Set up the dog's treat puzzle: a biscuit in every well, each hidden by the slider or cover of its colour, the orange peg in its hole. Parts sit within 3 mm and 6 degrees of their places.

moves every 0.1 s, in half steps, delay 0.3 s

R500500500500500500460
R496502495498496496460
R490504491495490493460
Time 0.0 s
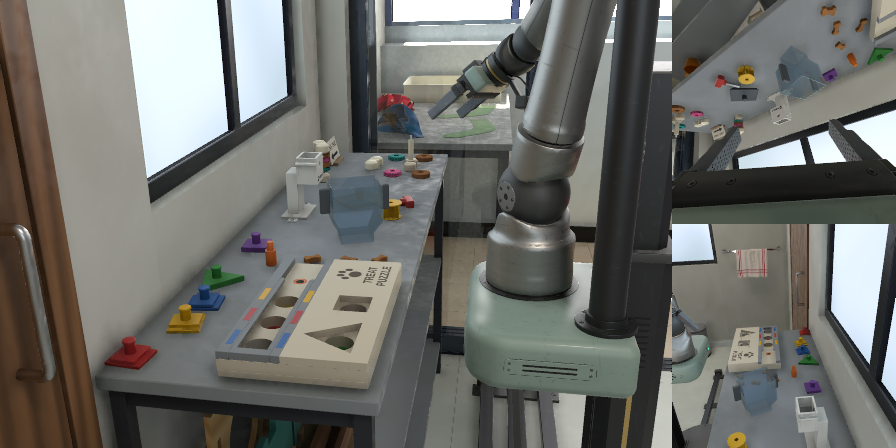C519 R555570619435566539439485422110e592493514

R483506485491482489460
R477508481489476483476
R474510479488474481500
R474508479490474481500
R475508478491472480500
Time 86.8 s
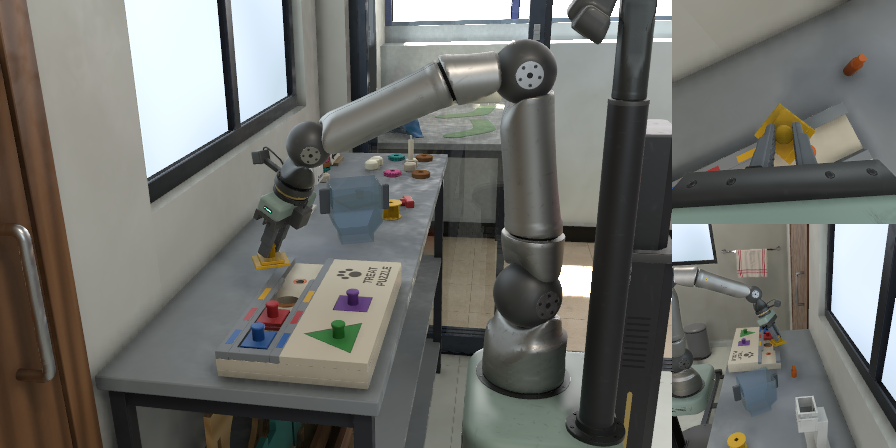C519 R469617554465590528562500578020e576537535

R535512520499532498500
R529516516500528500500
R522520510500518500500
R510520504500510500500
R503512501
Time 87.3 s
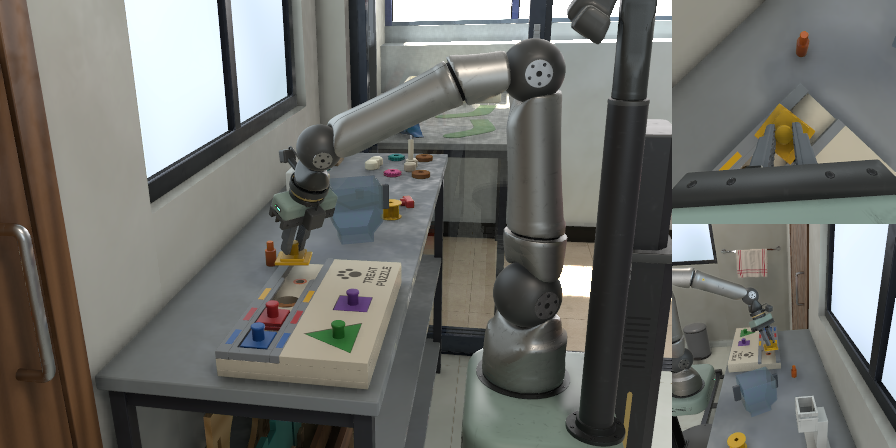C519 R478619559475590536582500557020e578537536

hold
hold
R500510500
R501520502
R501520502
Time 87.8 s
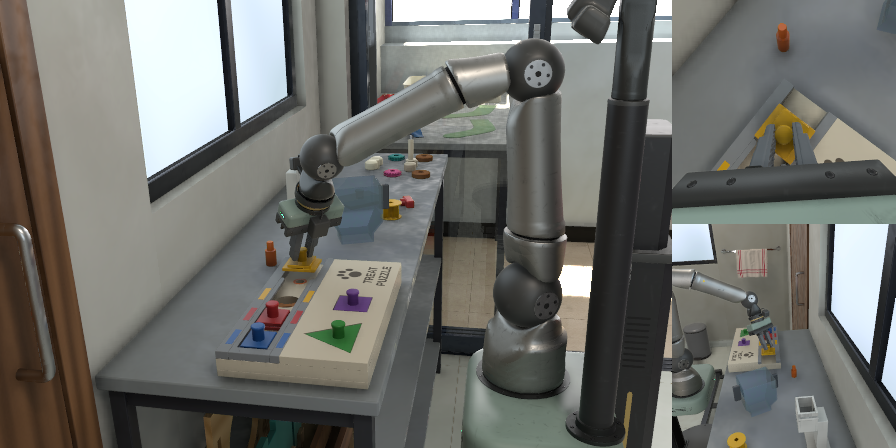C519 R480623560477590538586500551020e578537535

R500514500
R500512500
R500512500
hold
hold
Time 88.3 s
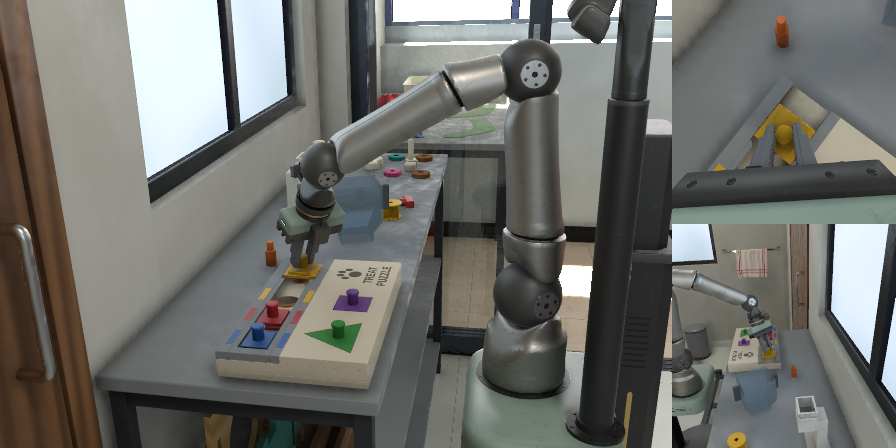C519 R480627560477590538586500551020e576537535

hold
R498500490
R496500480
R495500474
R494500470
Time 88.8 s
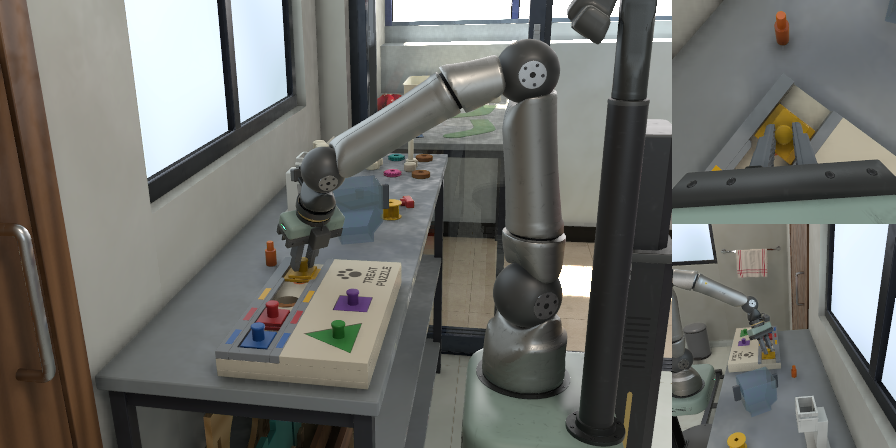C519 R480628560477590538586500551020e575537535

R489500455
R486500436
R487500427
R485500428
R486500436
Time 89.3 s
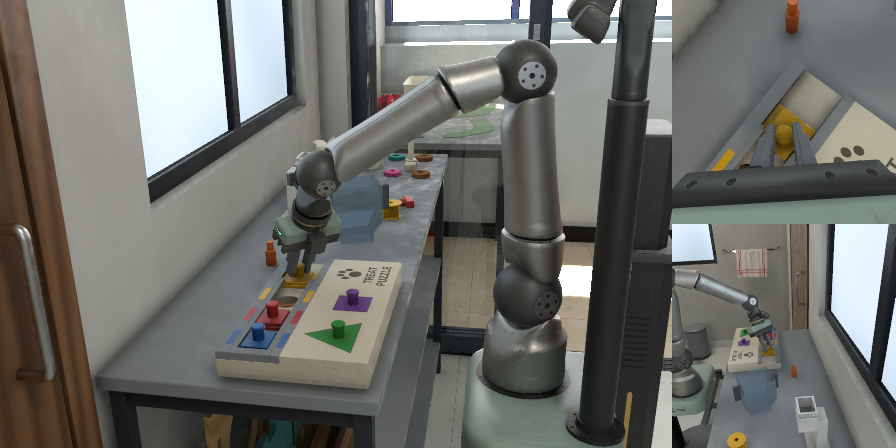C519 R478628548477590538586500551020e573537533

R490500450
R495500472
hold
hold
hold
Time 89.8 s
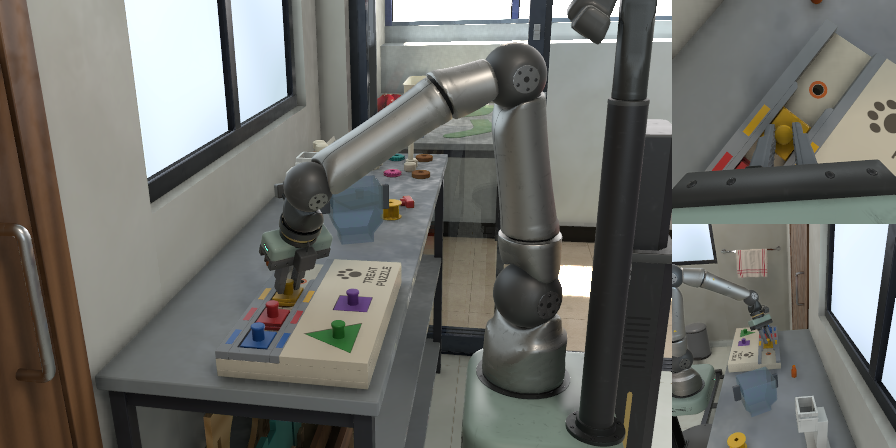C519 R475628534477590538586500551020e568538529

hold
R500500500500500500511
hold
hold
hold
hold
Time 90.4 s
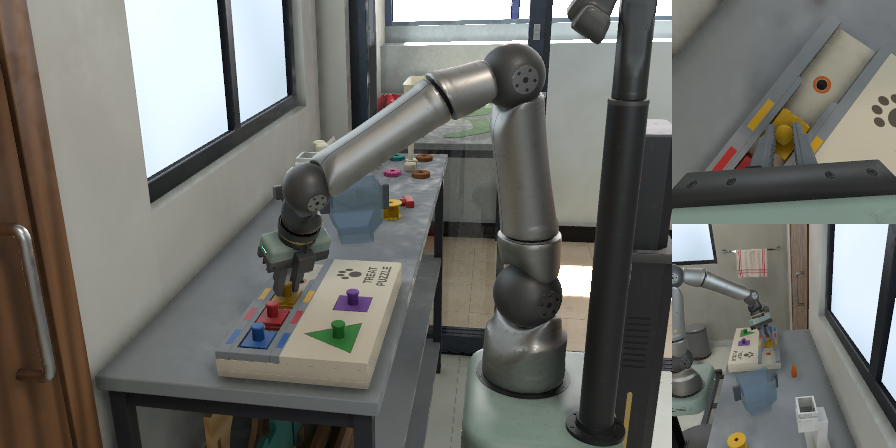C519 R475628533477590538586500551031e568538529

hold
R500474504
R498448512503496501500
R495442535506484504500
R490452559509472505500
R487468573509466507500
R485484573510464509505e537500530
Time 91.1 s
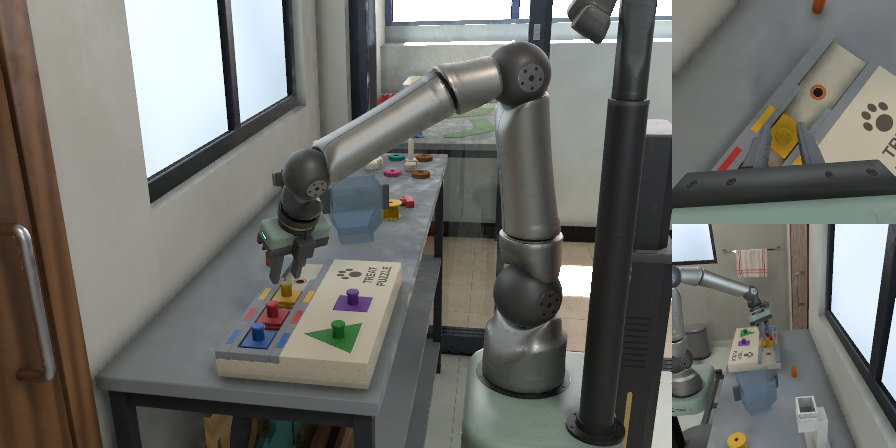C519 R474618539473588538581500558031e573537531

R486494571511466511500
R486498571509466511500
R487498573509466511500
R487498573507466512500
R488498568505464513500
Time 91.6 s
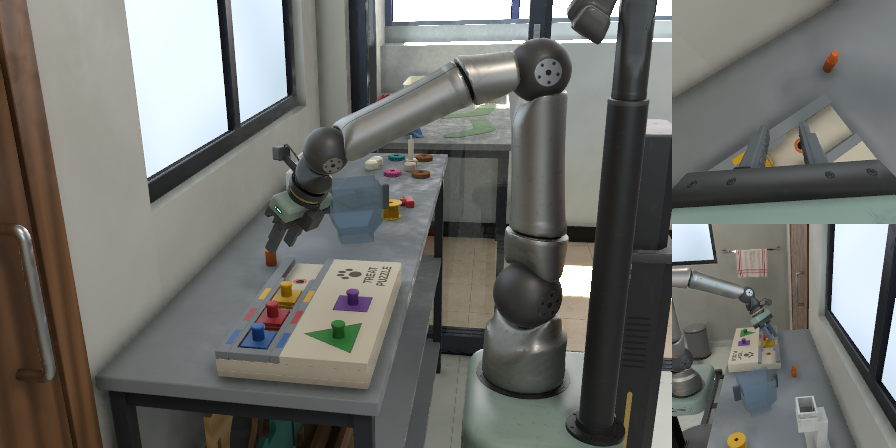C519 R470615557455582534561500580036e582537538

R488496568505464513500
R488496568505466513500e511506545
R488496568505466513500
R488498570505464513500
R491506571504466514500
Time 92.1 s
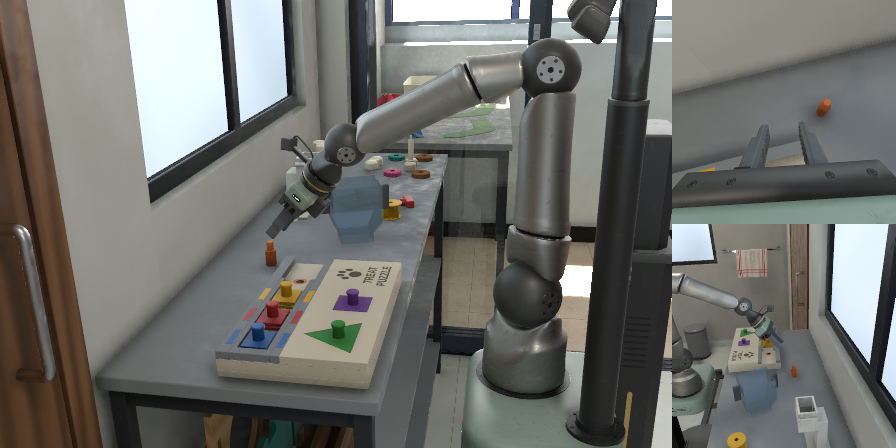C519 R466614578435573519528501596036e587538546

R490528569501468513500
R493548560500470511500
R494554537500480506500
R499548513502492504500
R498528501
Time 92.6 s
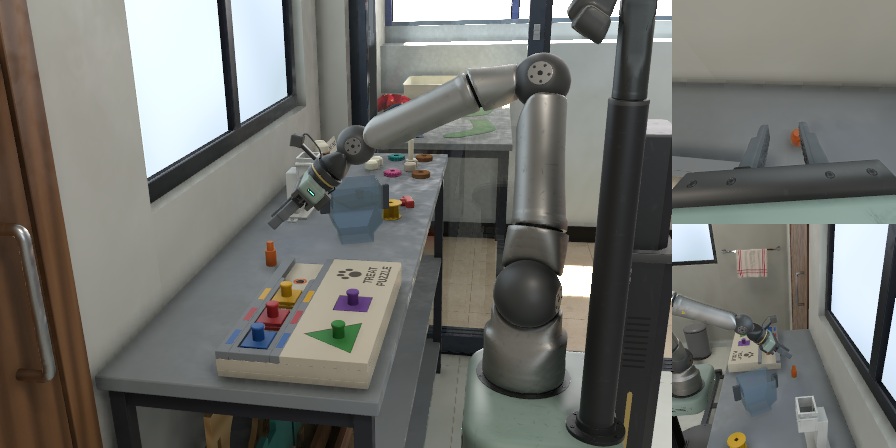C519 R464619594424565500500501600036e593551581

R501508502
hold
hold
R494518500
R489538500
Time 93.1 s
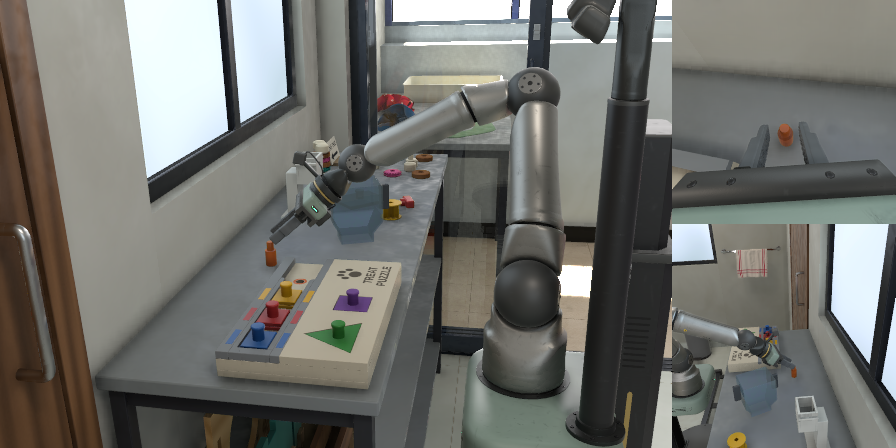C519 R464626596423564497496500600036e592555587

R489548500
R494548500
R496538500
R498526501
R500512500
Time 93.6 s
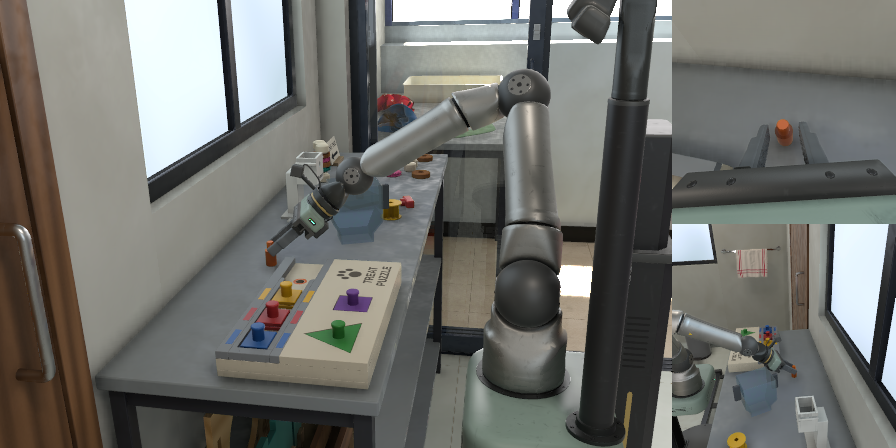C519 R461635596423564497496500600036e586556589

R502504499499500498500
hold
hold
hold
R498500501500500500464
